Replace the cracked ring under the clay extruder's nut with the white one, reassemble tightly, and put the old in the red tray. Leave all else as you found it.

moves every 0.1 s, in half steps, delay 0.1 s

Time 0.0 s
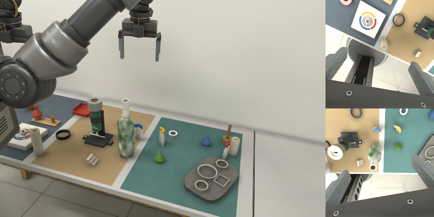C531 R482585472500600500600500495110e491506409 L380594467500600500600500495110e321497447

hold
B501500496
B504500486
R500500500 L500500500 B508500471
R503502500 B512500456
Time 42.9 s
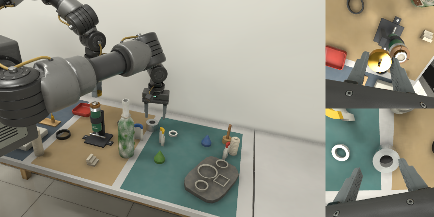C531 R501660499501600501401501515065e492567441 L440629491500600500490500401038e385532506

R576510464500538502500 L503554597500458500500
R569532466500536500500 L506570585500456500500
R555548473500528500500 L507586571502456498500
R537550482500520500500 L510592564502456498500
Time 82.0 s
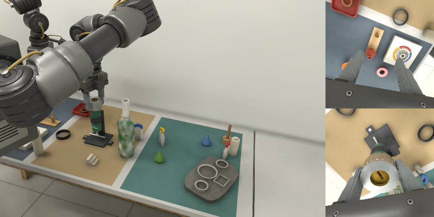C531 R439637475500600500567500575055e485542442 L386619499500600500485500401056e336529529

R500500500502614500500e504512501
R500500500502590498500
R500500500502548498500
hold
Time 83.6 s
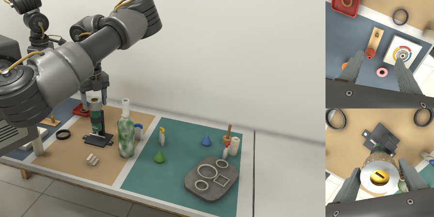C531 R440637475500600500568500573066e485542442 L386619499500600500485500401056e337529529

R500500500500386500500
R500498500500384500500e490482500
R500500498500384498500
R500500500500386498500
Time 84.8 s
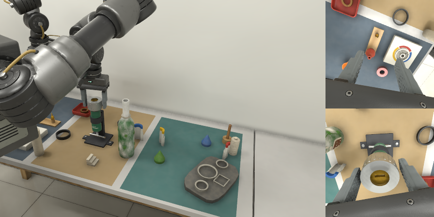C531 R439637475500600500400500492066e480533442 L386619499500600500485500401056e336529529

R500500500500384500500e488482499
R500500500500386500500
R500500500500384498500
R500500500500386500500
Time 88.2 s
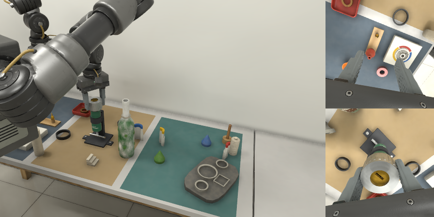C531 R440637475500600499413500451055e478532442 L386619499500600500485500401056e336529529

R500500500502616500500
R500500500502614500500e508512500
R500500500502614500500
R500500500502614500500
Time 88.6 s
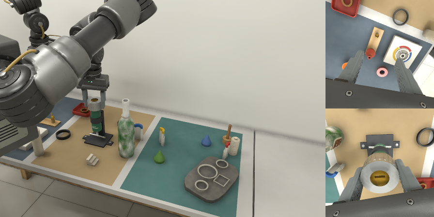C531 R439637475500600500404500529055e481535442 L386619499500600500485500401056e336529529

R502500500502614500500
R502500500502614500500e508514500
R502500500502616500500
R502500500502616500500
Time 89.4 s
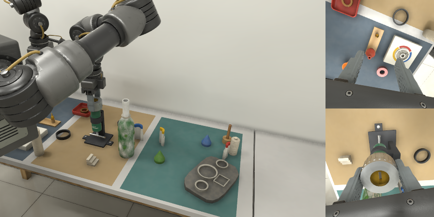C531 R439637475500600500523500597055e484541443 L386619499500600500485500401056e336529529

R502500500502614500500
R502500500502614500500e506512499
R500500500502616500500
R500500500502608500500
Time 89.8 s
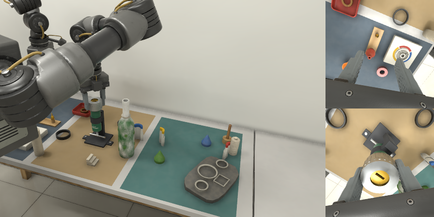C531 R439638475500600500590500543055e486545443 L386619499500600500485500401056e336529529

R500500498502570500500
hold
hold
R500500498500500498500
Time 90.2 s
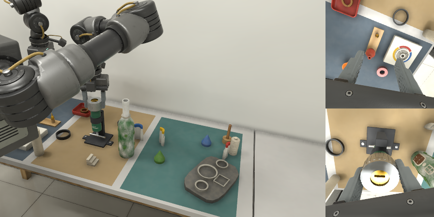C531 R439638475500600500600500503055e486547443 L386619499500600500485500401056e336529529

hold
hold
R500500498500500498511
hold
hold
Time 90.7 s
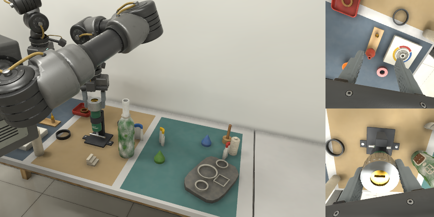C531 R439638475500600500600500502055e486547443 L386619499500600500485500401056e336529529

R500500500500498500500
R500500502500474500500
R500500500500434500500e496486499
R500498500500402500500
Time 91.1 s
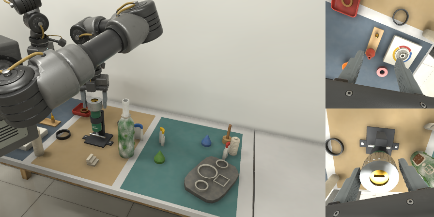C531 R440638475500600500599500514066e486546443 L386619499500600500485500401056e336529529

R500498500500388500500
R500500500500386500500
R500500500500386498500e490480500
R500500500500386498500
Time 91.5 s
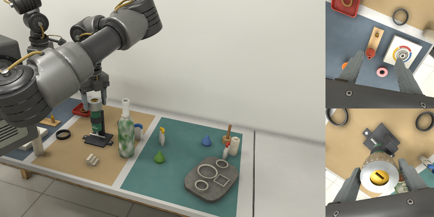C531 R440638475500600500561500579066e485543442 L386619499500600500485500401056e337529529

R498498500500386500500
R500500498498388500500
R500500498498386500500e490482500
R500500500500386500500
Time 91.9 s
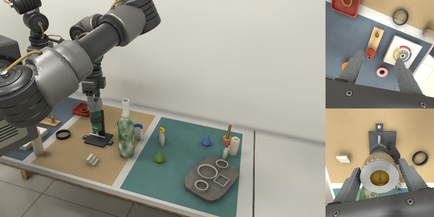C531 R440638475500600500487500599066e483540442 L386619499500600500485500401056e336529529

R500498500500386500500
R500500500500386500500e490484500
R500500500500388500500
R500500500500386500500
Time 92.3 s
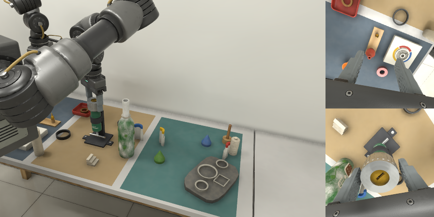C531 R440638475500600500426500568066e482537442 L386619499500600500485500401056e336529529

R500500500500386500500
R500500500500386500500e488482499
R500500500500386500500
R500498498500410500500
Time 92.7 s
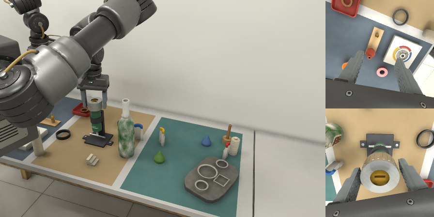C531 R440638475500600500400500494066e480534442 L386619499500600500485500401056e336529529

R500500498500452500500
hold
hold
hold
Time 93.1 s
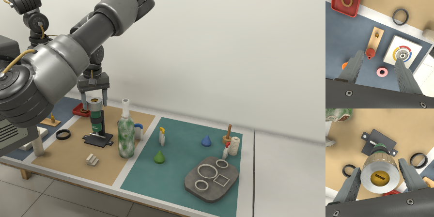C531 R440638475500600500411500455066e479532442 L386619499500600500485500401056e336529529

R498498500500500500460
R498498500500500500460
R500500500500500500460
R500500500500500500490
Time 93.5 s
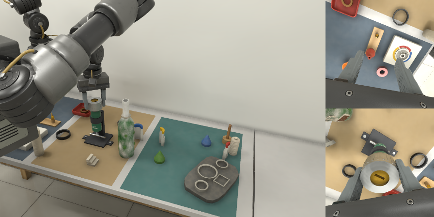C531 R439638475500600500411500455055e479532442 L386619499500600500485500401056e336529529

R500500500500508500490
R500500500500544500490
R500500500500584500500
R500500500500606500500e508512502
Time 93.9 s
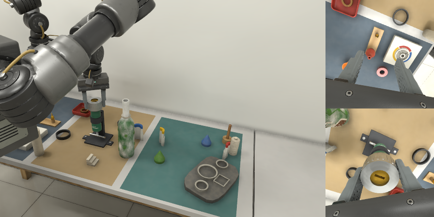C531 R439638475500600500402500482055e480534442 L386619499500600500485500401056e336529529

R500500500500612500500
R500500500500612500500
R500500500502612500500e508514500
R500500500502612500500
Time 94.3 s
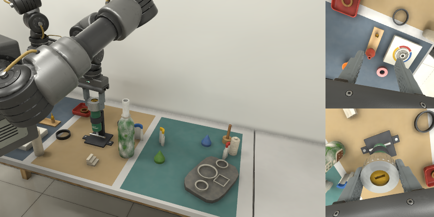C531 R439638475500600500418500557055e481537442 L386619499500600500485500401056e336529529

R500500500502610500500
R500500500502612500500
R502500500502612500500e508514500
R502500500502604500500
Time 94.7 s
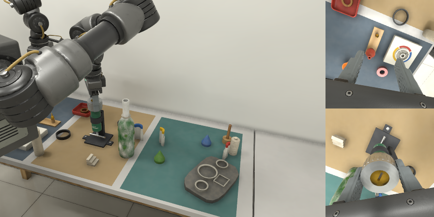C531 R439638475500600500472500596055e483539442 L386619499500600500485500401056e336529529

R502500500502594500500
R500500500502582500500
R500500500500572500500e502506500
R498500500502558500500
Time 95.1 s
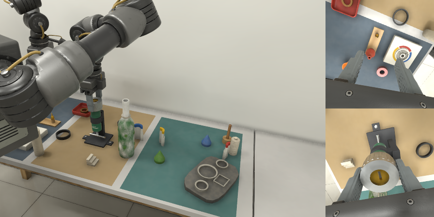C531 R440638475500600500536500593056e484542443 L386619499500600500485500401056e336529529

R500500500502548500500
R500500500502538500500
R500500500502536500500
R500500500502532500500
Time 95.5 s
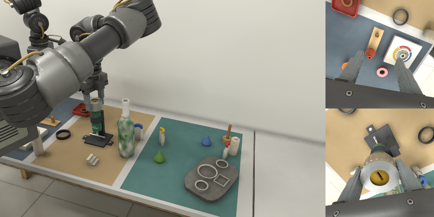C531 R440638474500600500560500580056e485543442 L386619499500600500485500401056e336529529

R498500502502526500500
hold
hold
hold
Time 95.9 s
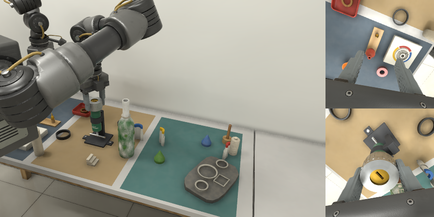C531 R440638474500600500568500573055e485544442 L386619499500600500485500401056e336529529

R500500502500504500517
hold
hold
hold
R500498498
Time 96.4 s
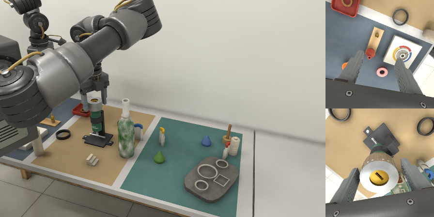C531 R440638475500600500569500572072e485544442 L386619499500600500485500401056e336529529

R500486498
R500468500
R498442500e495452485
R498422500
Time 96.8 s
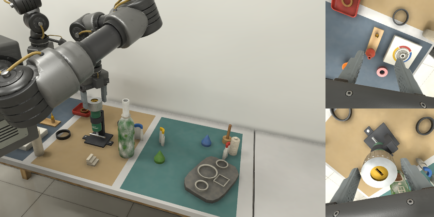C531 R440632475500600500569500572072e485539441 L386619499500600500485500401056e336529529

R498418500
R500430498
R502448500e492458480
R500466500e489464485
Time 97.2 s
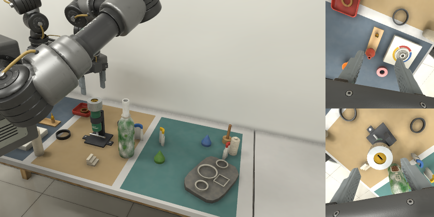C531 R440617475500600500569500572072e484529436 L386619499500600500485500401056e337529529

R500484500
R500494500
hold
hold
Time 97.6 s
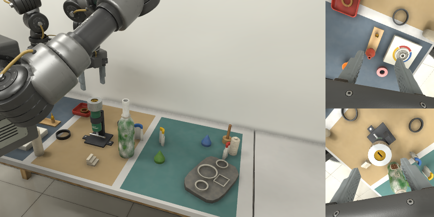C531 R439615475500600500569500572072e483526435 L386619499500600500485500401056e336529529

hold
hold
hold
hold
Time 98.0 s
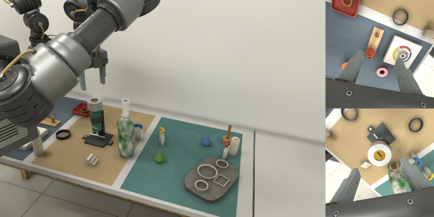C531 R439615475500600500569500572072e483526435 L386619499500600500485500401056e336529529

hold
hold
hold
hold
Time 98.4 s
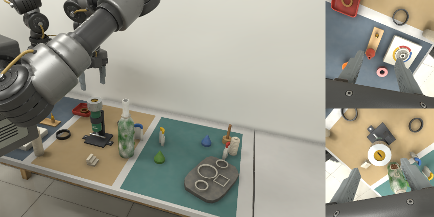C531 R439615475500600500569500572072e483526435 L386619499500600500485500401056e336529529

done
